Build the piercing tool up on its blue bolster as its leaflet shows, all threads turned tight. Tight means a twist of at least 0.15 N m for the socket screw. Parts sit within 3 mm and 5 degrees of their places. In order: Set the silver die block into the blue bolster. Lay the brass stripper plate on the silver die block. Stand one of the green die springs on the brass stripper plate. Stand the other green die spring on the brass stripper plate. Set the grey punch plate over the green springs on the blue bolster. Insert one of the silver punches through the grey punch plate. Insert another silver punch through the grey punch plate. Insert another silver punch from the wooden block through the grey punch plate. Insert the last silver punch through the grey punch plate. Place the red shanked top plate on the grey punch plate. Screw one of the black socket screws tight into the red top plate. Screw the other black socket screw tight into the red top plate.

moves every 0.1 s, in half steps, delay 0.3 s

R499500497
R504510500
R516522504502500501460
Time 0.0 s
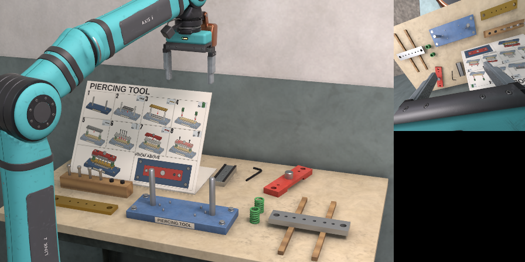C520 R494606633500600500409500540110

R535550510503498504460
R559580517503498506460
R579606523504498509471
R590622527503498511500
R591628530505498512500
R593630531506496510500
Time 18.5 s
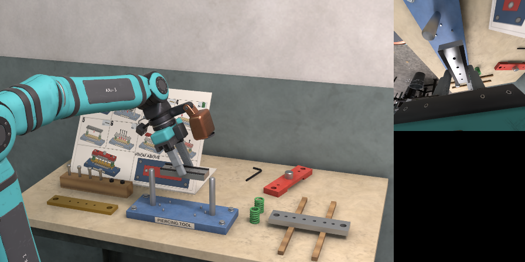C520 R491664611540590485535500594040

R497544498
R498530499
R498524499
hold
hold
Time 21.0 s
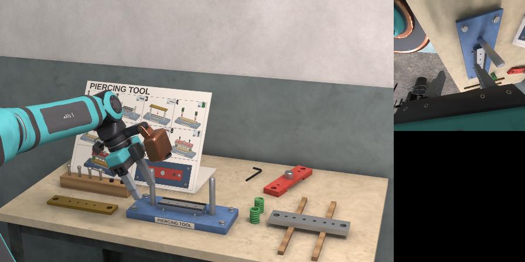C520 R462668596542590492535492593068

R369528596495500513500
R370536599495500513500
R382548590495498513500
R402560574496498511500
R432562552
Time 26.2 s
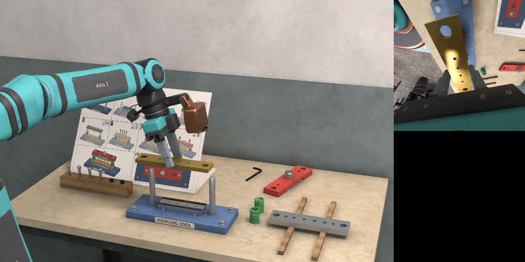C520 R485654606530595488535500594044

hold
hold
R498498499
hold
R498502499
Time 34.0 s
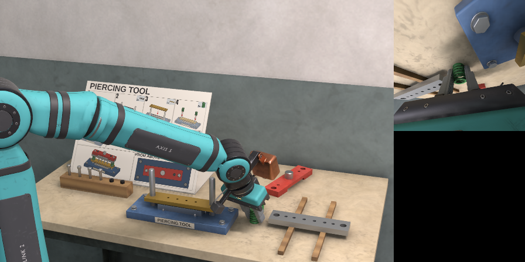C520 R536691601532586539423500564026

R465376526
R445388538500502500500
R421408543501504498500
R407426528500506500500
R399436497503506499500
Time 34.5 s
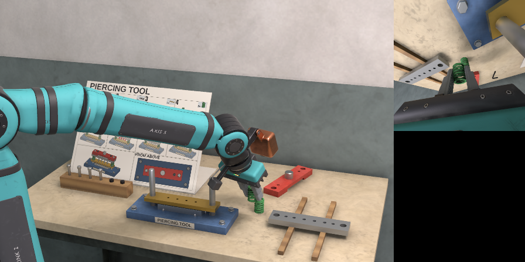C520 R534673603532586539423500564026

R407452469502506501500
R421470456
R445492463
R468510475
R486518488
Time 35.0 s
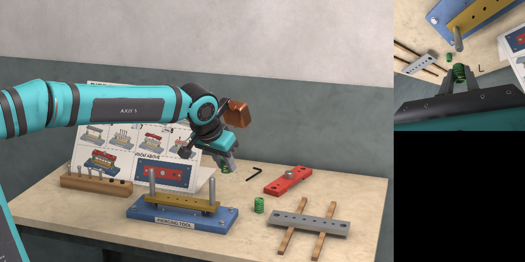C520 R518658607534586538425500566026

hold
hold
hold
hold
R499510497
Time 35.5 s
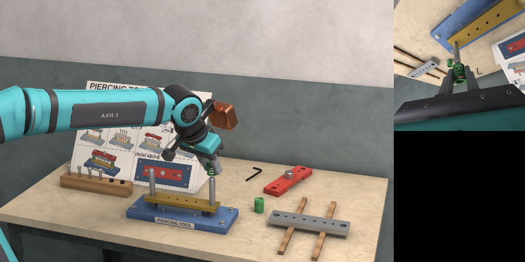C520 R509657601534586538426500567026

R499522497
R501536498
R500546500
R500564500
R498578499
R498578499
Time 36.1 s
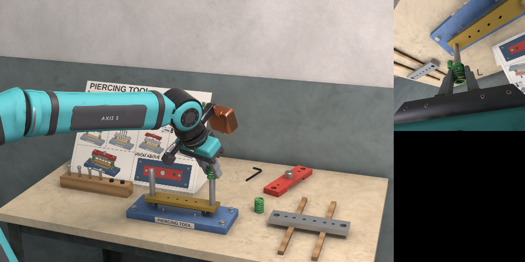C520 R509660601534586538426500567026

R498570499
R500552500
R501536498
hold
R499508497
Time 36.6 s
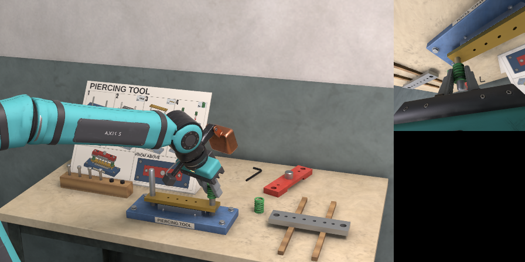C520 R509674601534586538426500567026

hold
hold
R498502499500500500515
hold
hold
hold
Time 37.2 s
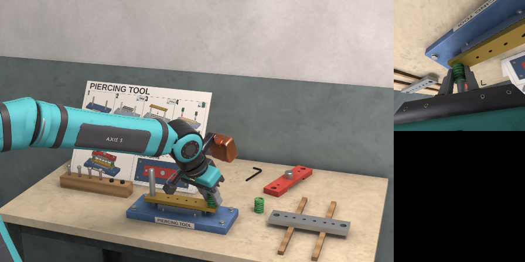C520 R509679601534586538426500567026

R500492500
R500478500
R500454500
R499428497
R499414497
R501410498
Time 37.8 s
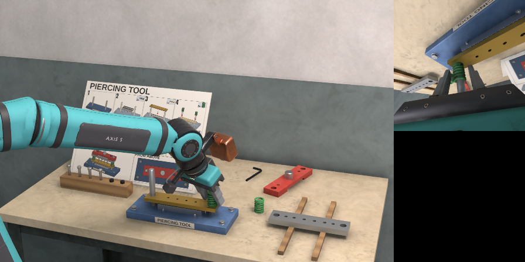C520 R509677601534586537426500567041

R513430505
R531458515500498500500
R561496527500494500512
R588530540500490500500
R611554548500488500500
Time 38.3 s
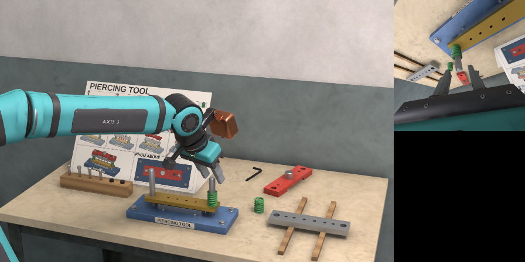C520 R509662601534586537426500567041

R619568553500488500500
R613572549500488500500
R592572540500490500500
R563566526
R534552512501496498500
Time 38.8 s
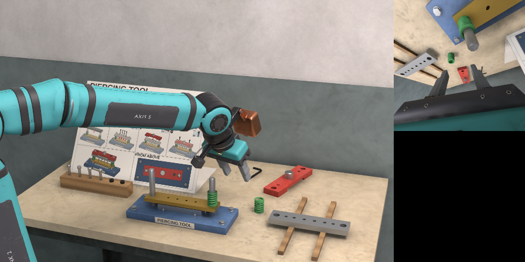C520 R527666609531587539422500562053

R511536504
hold
R498508499
hold
hold
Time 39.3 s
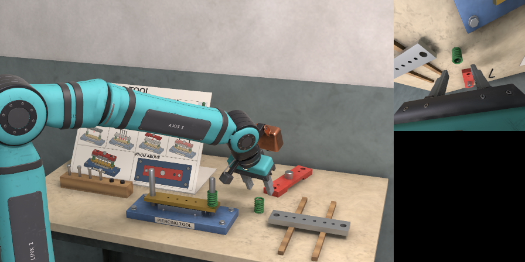C520 R541678615529587541419500558053

hold
hold
R498500499
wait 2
R497514498
R497530498
R498550499
R498560499
R498554499
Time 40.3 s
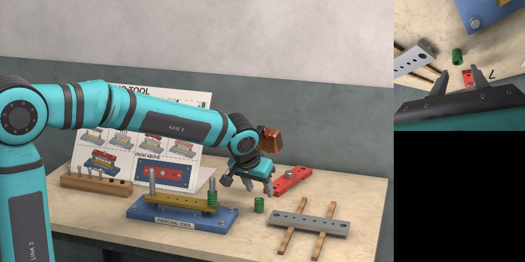C520 R541680615529586541419500558053

R499542497
hold
R498510499500500500460
R498504499500500500460
R498502499500500500460
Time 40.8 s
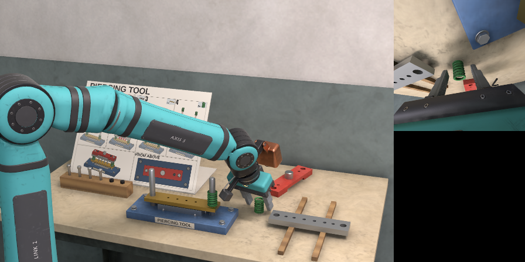C520 R541690615529586541419500558053

hold
hold
hold
R498500499500500500460
hold
